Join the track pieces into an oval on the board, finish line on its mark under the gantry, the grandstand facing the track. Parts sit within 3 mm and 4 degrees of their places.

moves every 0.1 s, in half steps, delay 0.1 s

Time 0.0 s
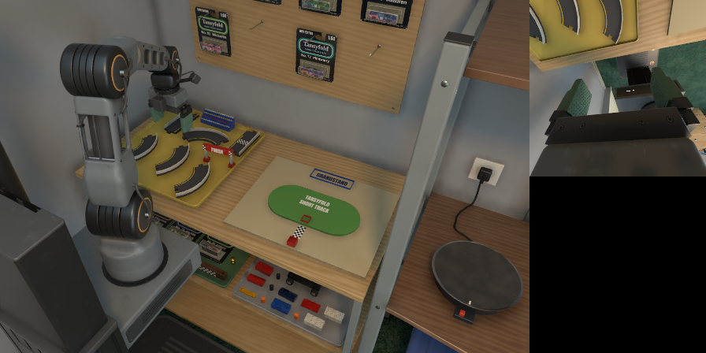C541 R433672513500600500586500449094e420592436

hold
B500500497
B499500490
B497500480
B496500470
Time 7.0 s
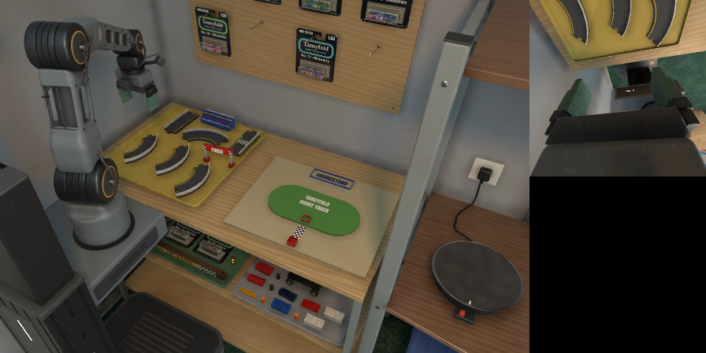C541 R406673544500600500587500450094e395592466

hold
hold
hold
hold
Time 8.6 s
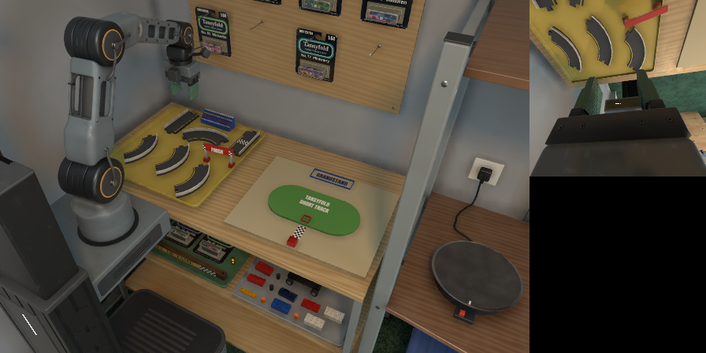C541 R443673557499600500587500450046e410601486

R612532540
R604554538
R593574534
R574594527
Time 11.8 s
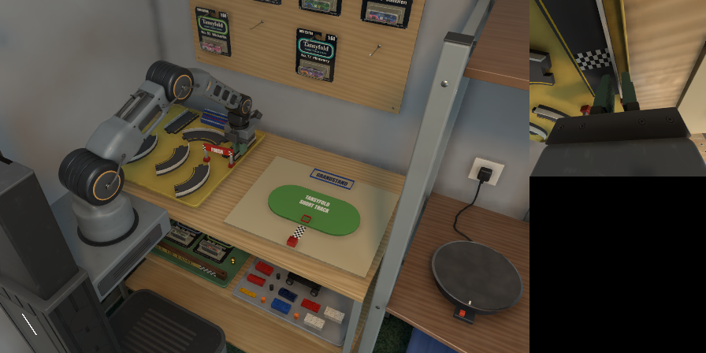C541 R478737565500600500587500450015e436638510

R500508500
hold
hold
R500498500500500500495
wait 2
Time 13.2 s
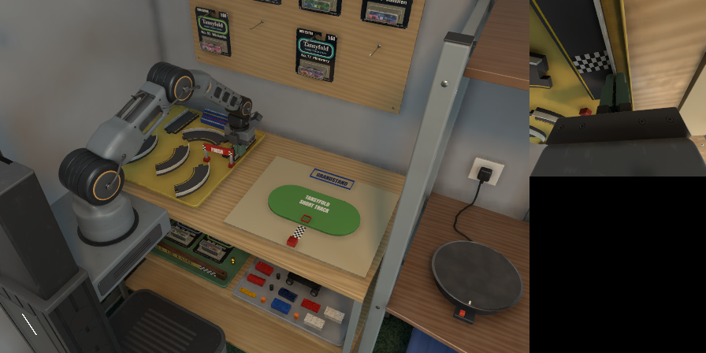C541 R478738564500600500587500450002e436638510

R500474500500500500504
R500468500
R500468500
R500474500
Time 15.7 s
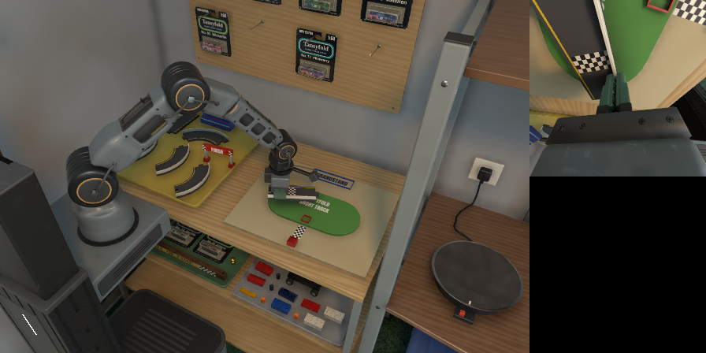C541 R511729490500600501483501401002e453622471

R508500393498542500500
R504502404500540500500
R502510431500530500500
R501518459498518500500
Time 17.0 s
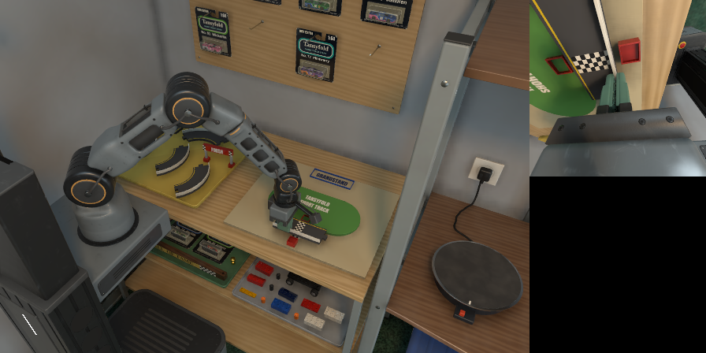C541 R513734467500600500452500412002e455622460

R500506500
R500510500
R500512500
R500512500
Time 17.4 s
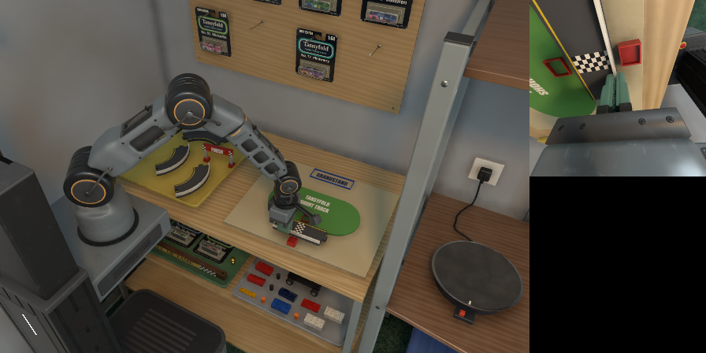C541 R513736467500600500452500412002e456623460

hold
hold
R500500500500500500513
hold
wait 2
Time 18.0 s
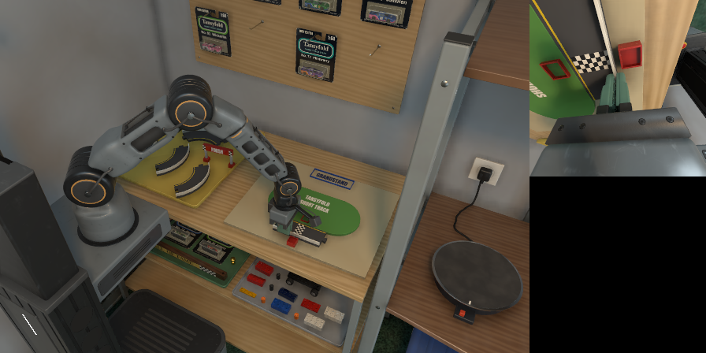C541 R513736467500600500452500412009e457624460

hold
hold
hold
hold
R498482501
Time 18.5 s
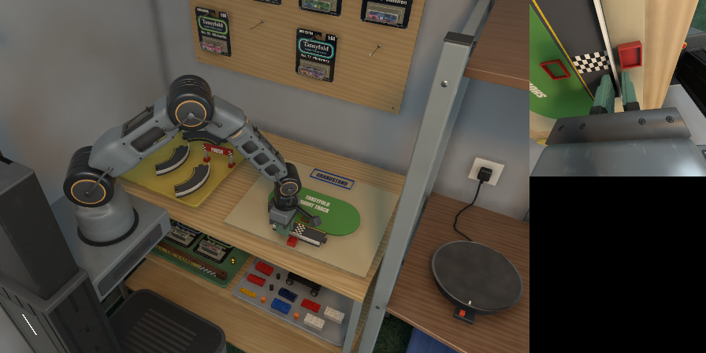C541 R513736467500600500452500412015e457624460

R490464508500496500500
R466466531500484500500
R442480556500472500500
R424490571500464500500
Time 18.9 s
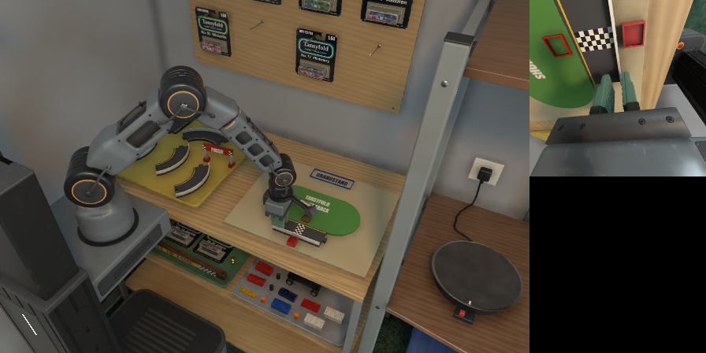C541 R505730474501600500463500407015e451617463

R417496577500460500500
R414500581500460500500
R414500581500460502500
R414500581501458502500
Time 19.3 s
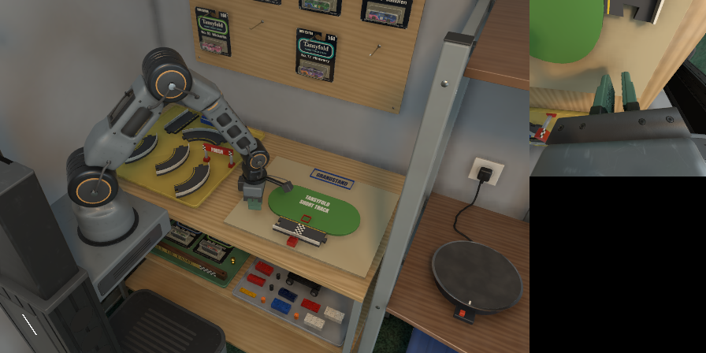C541 R486730492501600500493500400015e442611473

R414500581502458500500
R413500583500460500500
R413500583500460502500
R414500581501458502500
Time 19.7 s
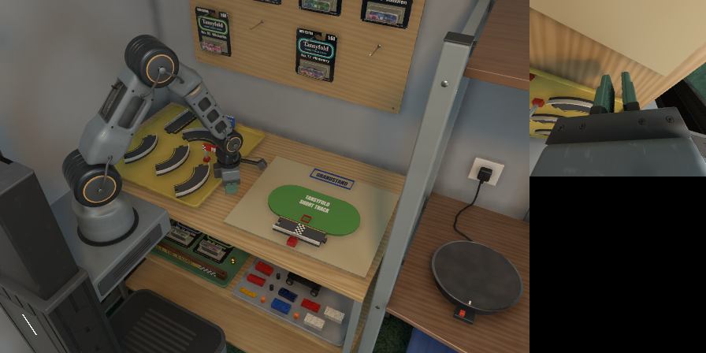C541 R467730510500600500524499403015e432608483

R416500581502458500500
R413500583500458500500
R413500585500458500500
R413500583501460502500
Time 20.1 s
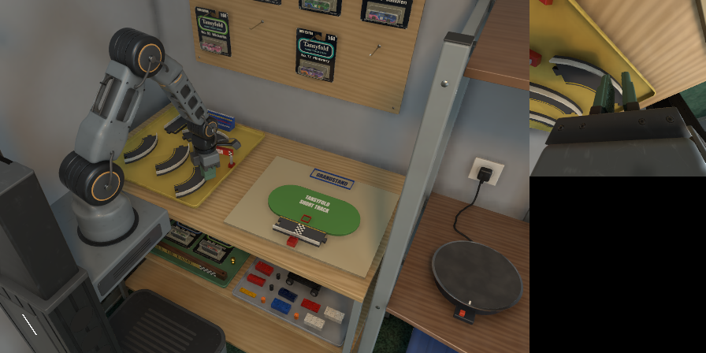C541 R448730528501600500554499416015e422608492

R416500581501460502500
R420500578500460500500
R426502573500464500500
R439502560501472502500
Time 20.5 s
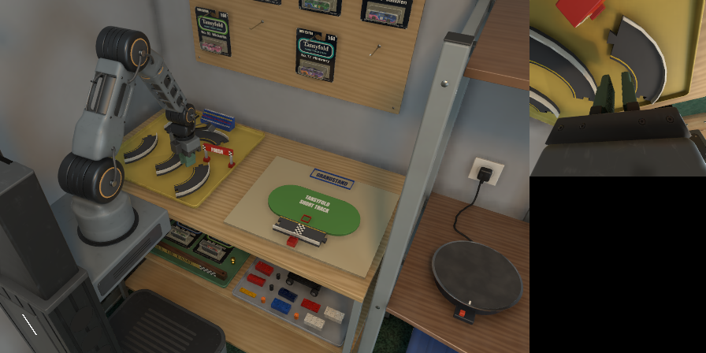C541 R430730544501600500576499435015e412610500

R455500543501480502500
R476504523500488500500
R494506507
R502504500
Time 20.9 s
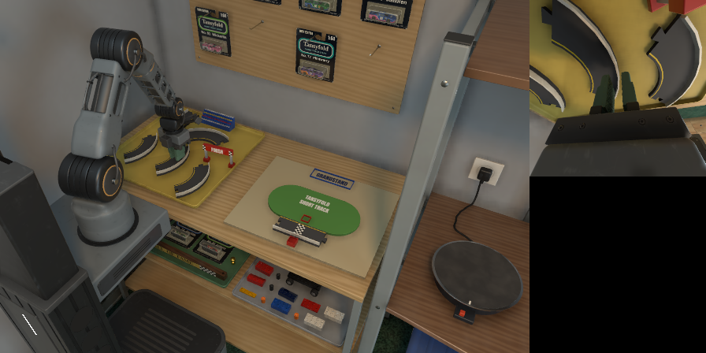C541 R424731550501600500582499443015e409612504

R502502500
hold
hold
R500514500
R500528500501500502500
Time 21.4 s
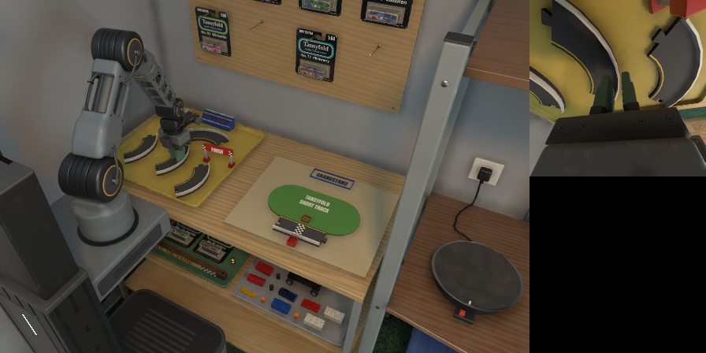C541 R424732550500600500582500443015e409613504

R500530502
R500526500
R500520500
R500514500
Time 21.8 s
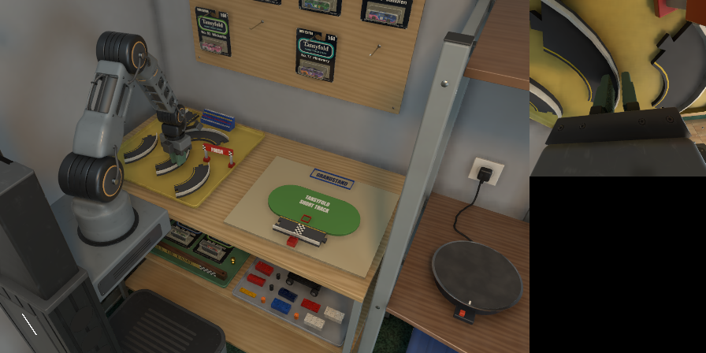C541 R424738550499600500582501443015e411617508

R500506500
R500502500
R500500500500500500495
hold
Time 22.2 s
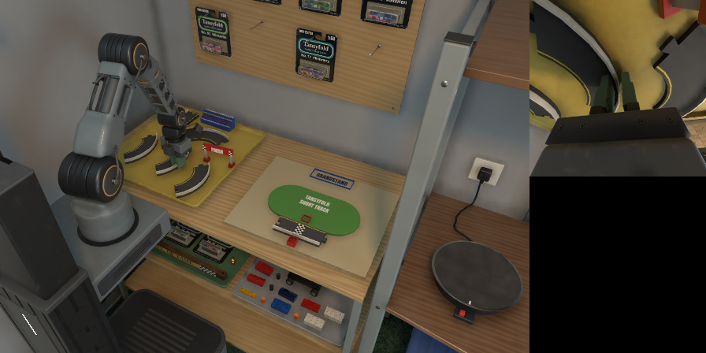C541 R424739551499600501582501443015e411617508

hold
hold
R500500500500500500497
R500500500500500500497
R500500500500500500497
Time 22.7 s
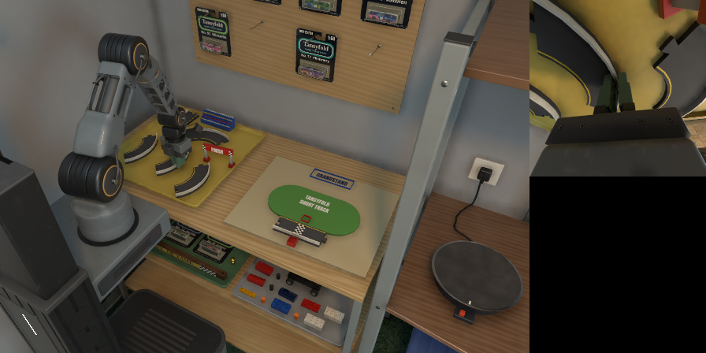C541 R424739550499600501582501443004e411617508

hold
hold
R500492500500500500497
R500484500
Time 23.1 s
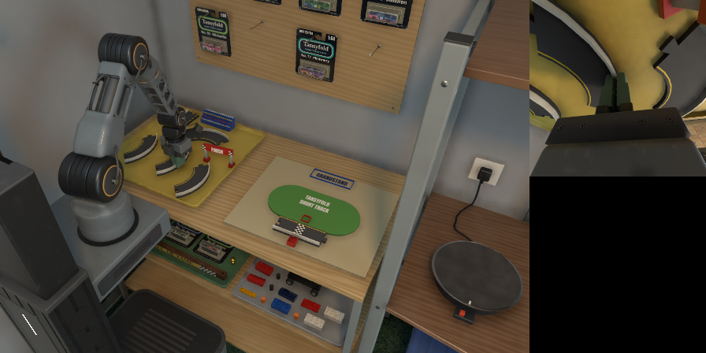C541 R424739550499600501582501443003e411617508

R500474500
R502466500500500500504
R500468500
R500476500
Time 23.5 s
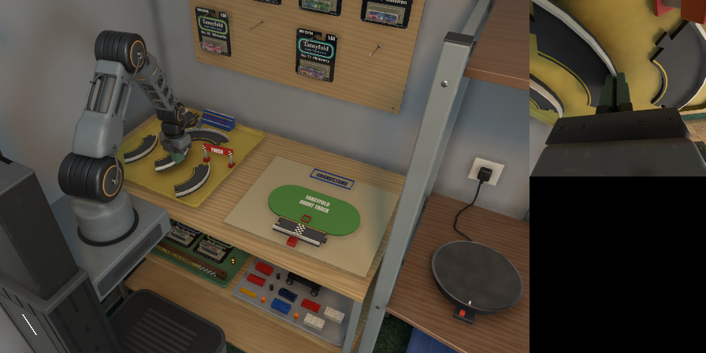C541 R424733551500600501582501443003e409613504

R500486500
hold
hold
hold
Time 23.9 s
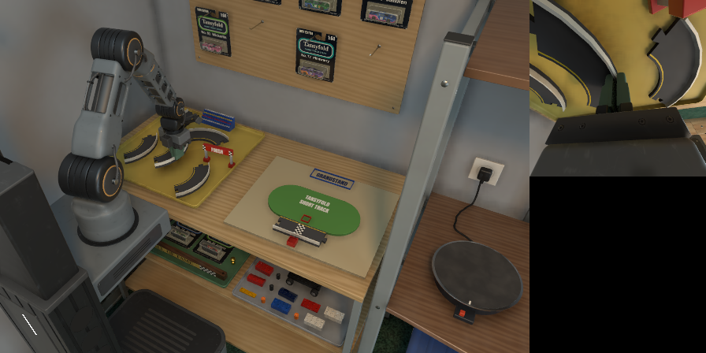C541 R424730550499600500582501443003e409612503

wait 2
R500478500
R502458499500504500500
R515446487500518500500
R533446473500534500500
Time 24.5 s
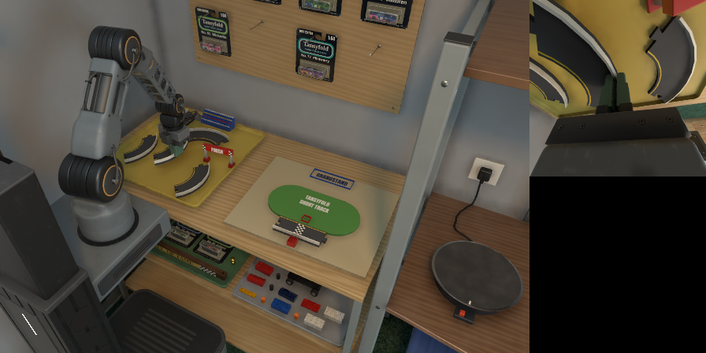C541 R424724550500600501580501440003e408608498

R549464458500550500500
R557484449500560500500
R562496446500566500500
R562500446500568500500
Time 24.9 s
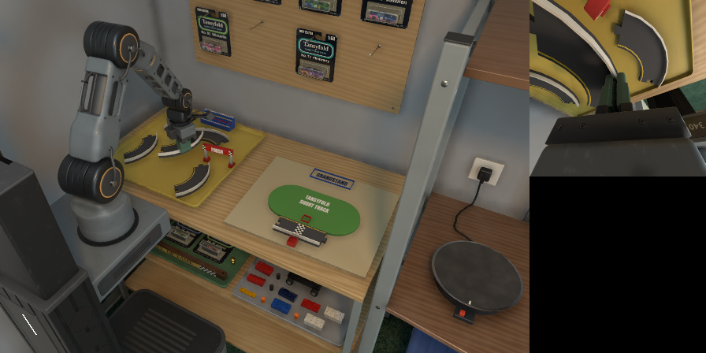C541 R435718540500600501551501414003e413603490

R562500446498566500500
R562500446498566500500
R562500446500566500500
R564500447500566498500
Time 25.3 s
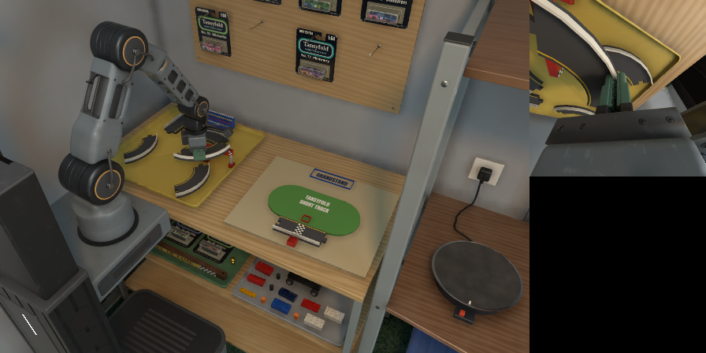C541 R449718528500600501501501400003e418602485

R562500446498566500500
R562500446498566500500
R562500446500566500500
R562498446500566500500
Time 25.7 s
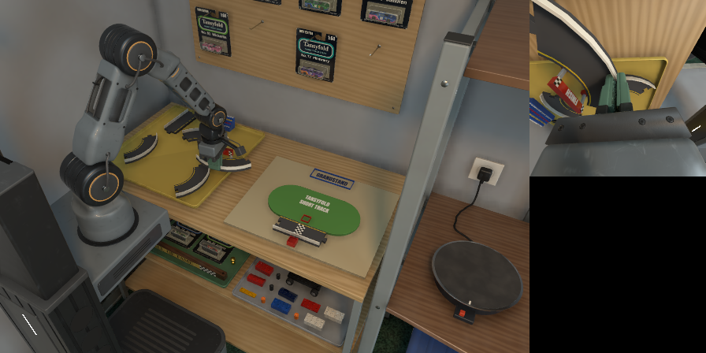C541 R463718516500600501452501412003e425603479

R562498446500564498500
R562502446499566498500
R562506446498566500500
R561512448500564500500
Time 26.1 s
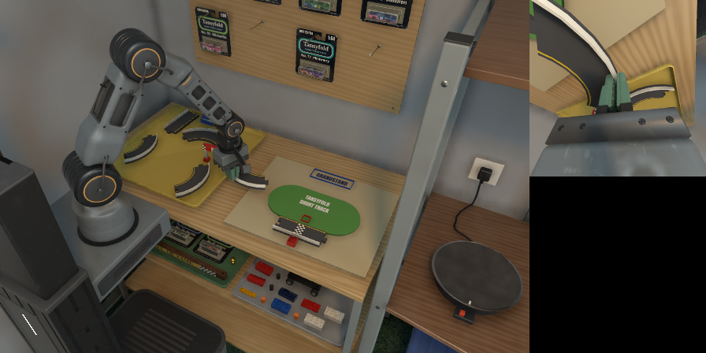C541 R477718504501600501415501447003e431604475

R549536458500552500500
R534560469500538500500
R518566484498520500500
R505556495
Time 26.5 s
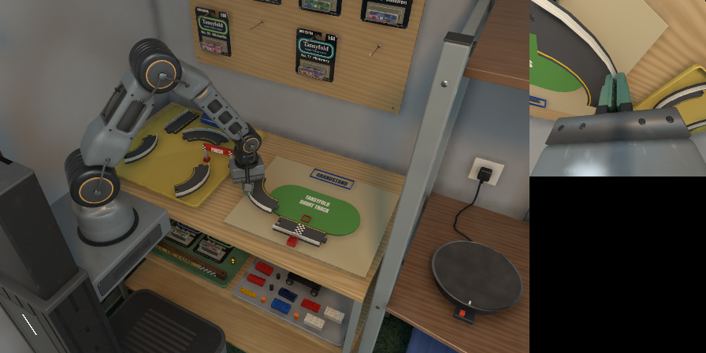C541 R487727496500600501402500481003e441612474

R500534502500500498500
R500516502
hold
hold
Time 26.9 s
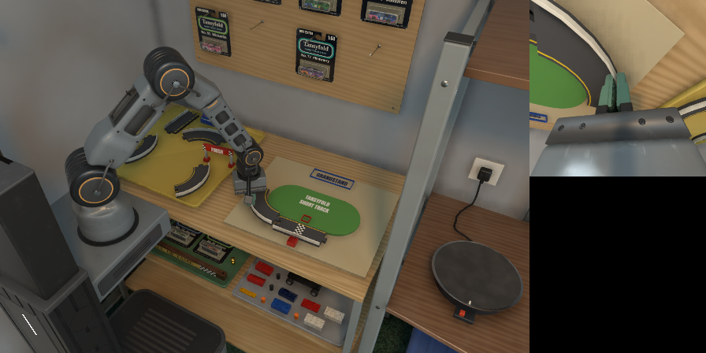C541 R487734496501600501402501482003e444614476

hold
R502500499
R505502495
hold
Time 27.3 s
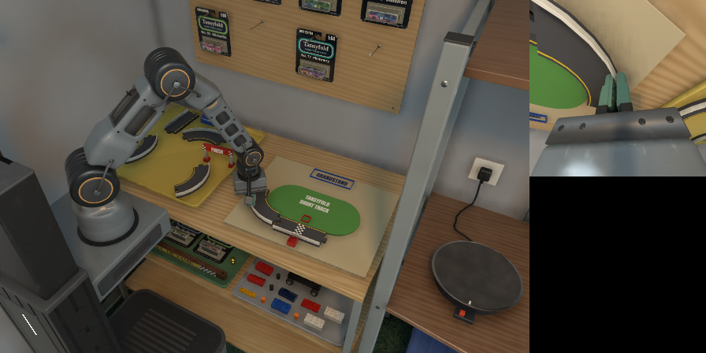C541 R487734495501600501402501481003e444615476

R500502498
R500506500
R500512500
R500512500
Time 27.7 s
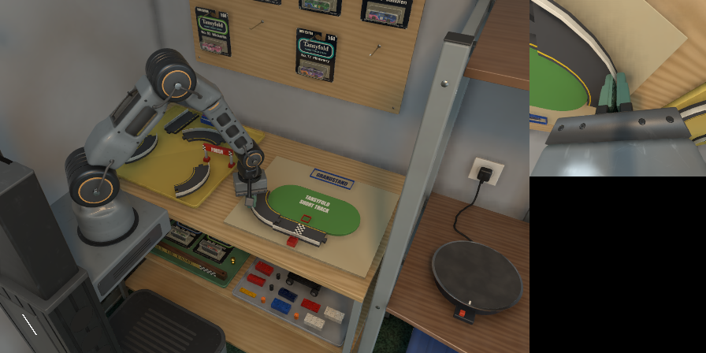C541 R488736495501600501402501481003e445616476

R500510500
R500506500
hold
hold
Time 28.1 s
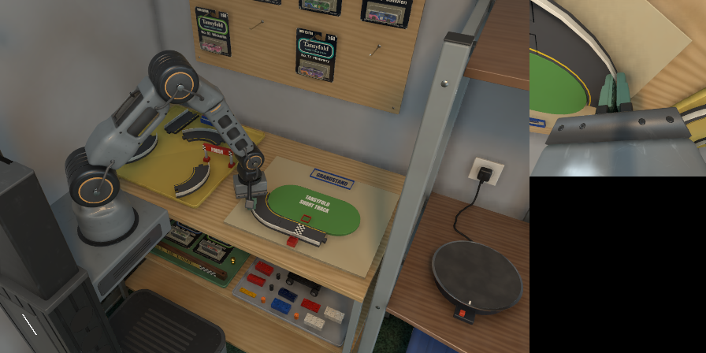C541 R488737495501600500402501481003e446616476

R500500500500500500512
hold
hold
hold
hold
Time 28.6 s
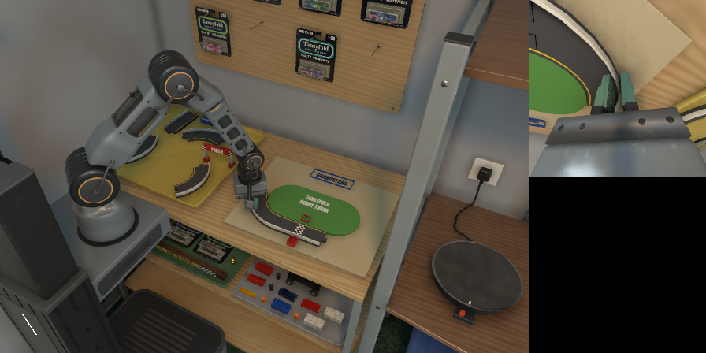C541 R488737495501600500402501481015e446616476

hold
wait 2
R499480504500498500500
R492464508500494500500
R469464526500476500500
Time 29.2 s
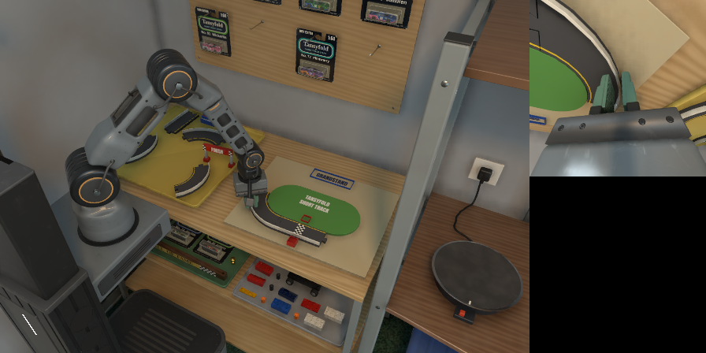C541 R487733496501600501402501479015e443614476

R444476547500456500500
R428488561500442500500
R421496566500436500500
R418498569500434502500
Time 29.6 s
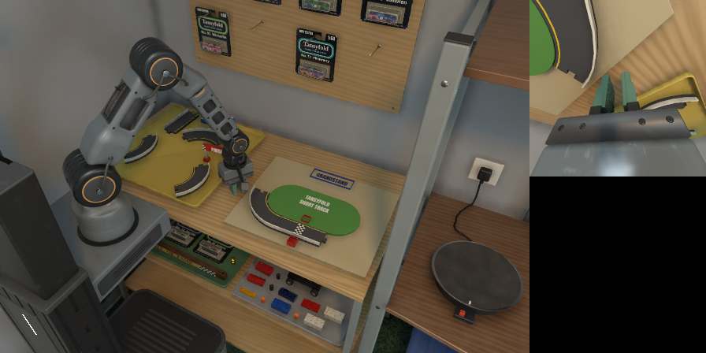C541 R472730508501600500418501442015e434609482

R418498569500434502500
R418500569500434500500
R418500569500434500500
R418500571500434502500
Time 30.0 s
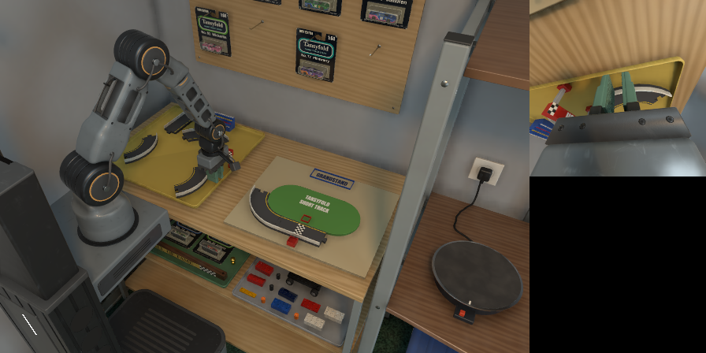C541 R454730524501600500457500410015e425608490

R418500571501434502500
R418502571502434500500
R418502569500434500500
R418500569500434502500
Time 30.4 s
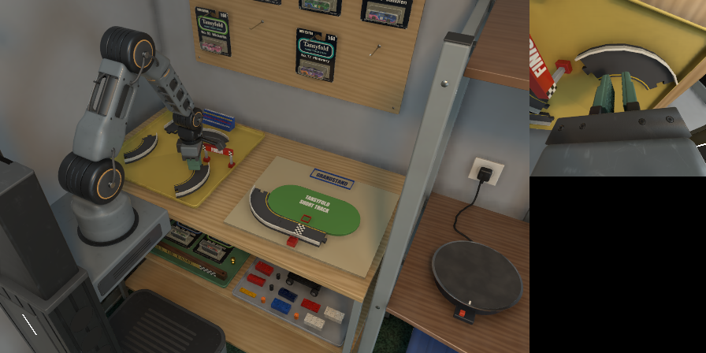C541 R436730539501600500506500400015e415609498

R420500572501434502500
R420500572502434500500
R418502569500436500500
R418500571500436502500
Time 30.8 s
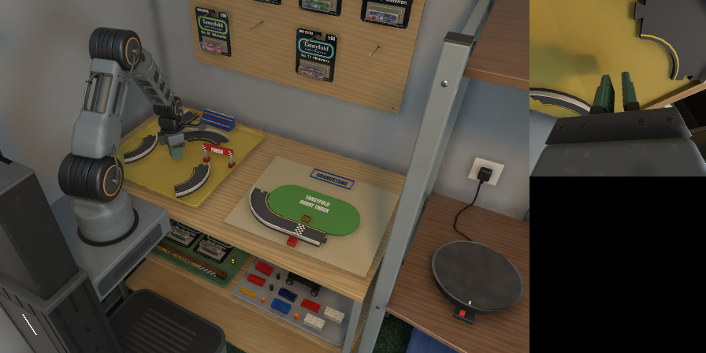C541 R418730554501600500553500415015e406613505

R418500569500434502500
R423500566502438500500
R431502560502444500500
R444502549500454500500
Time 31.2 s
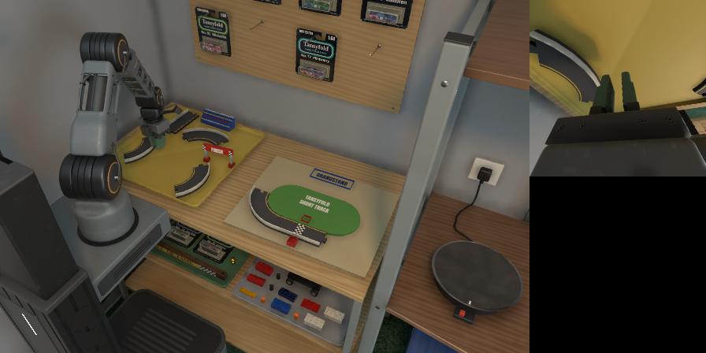C541 R401730569501600500586500449015e397618512

R459502536500466502500
R479504518500482502500
R495506505
hold
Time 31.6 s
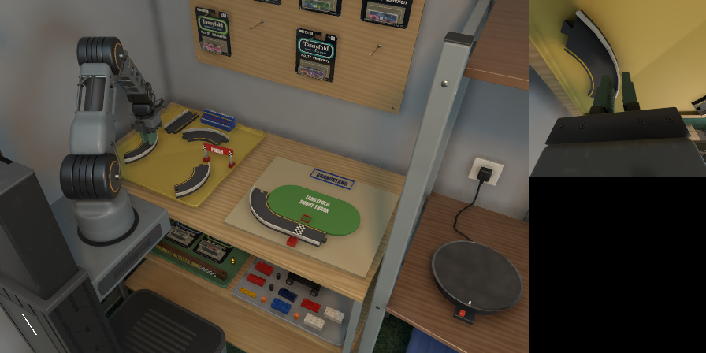C541 R395731574500600500593500464015e394621514

hold
hold
hold
R500514500
R501528502
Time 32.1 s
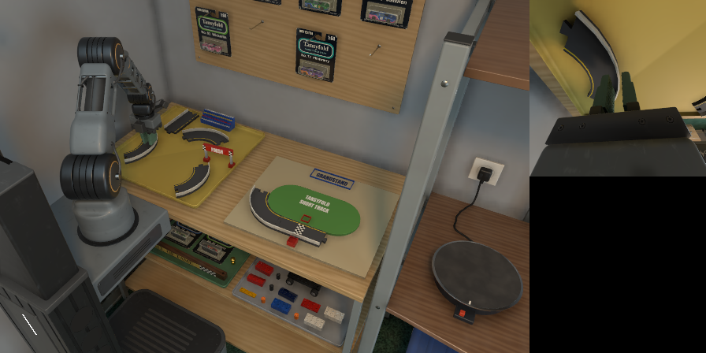C541 R395732574500600500593500463015e394622515

R501530502502500499500
R500526500
R500520498
R500514500
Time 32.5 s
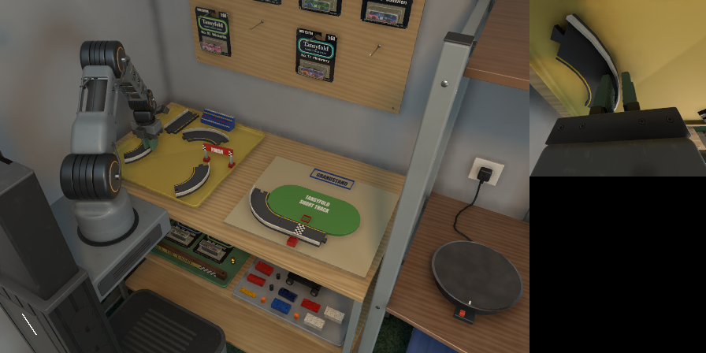C541 R395738574501600501593500463015e394625517

hold
R500502500
R500500500500500500495
hold
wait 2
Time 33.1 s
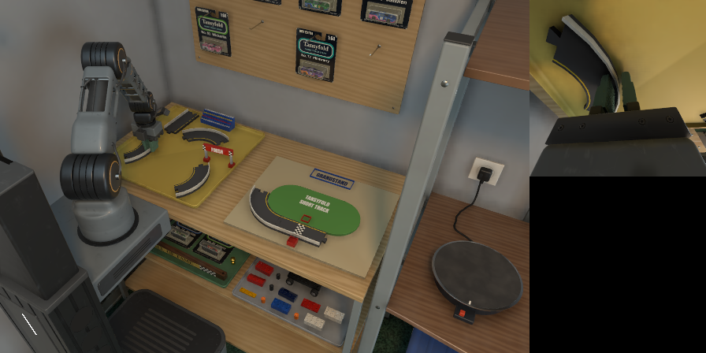C541 R395739574501600501593500463015e394626518

hold
R502500500500500500497
hold
R500500500500500500497
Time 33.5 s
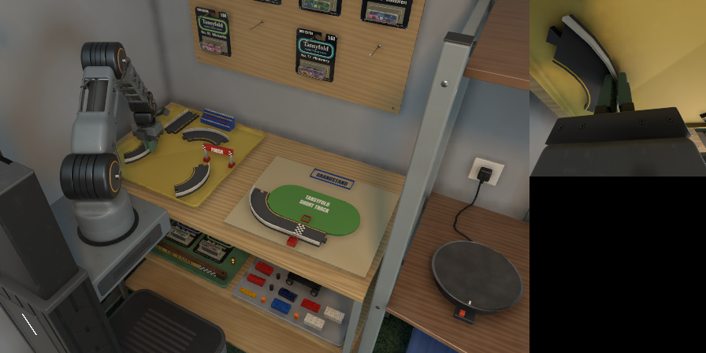C541 R395739574501600501593500463005e394626518

hold
hold
R500498500
R500492500
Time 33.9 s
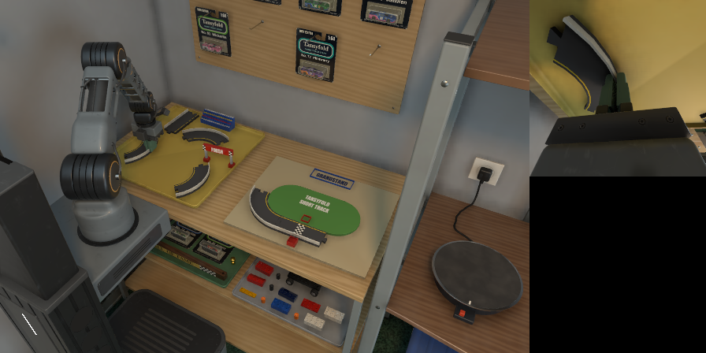C541 R395739574501600501593500463003e394626518

R500482500500500500504
R500474500
R500468500
R500468500
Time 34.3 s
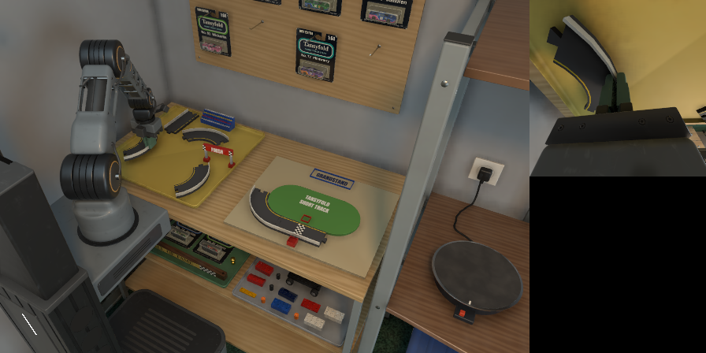C541 R395733574501600501593500463003e394623515

R500474498
R500486498
R500496500
hold
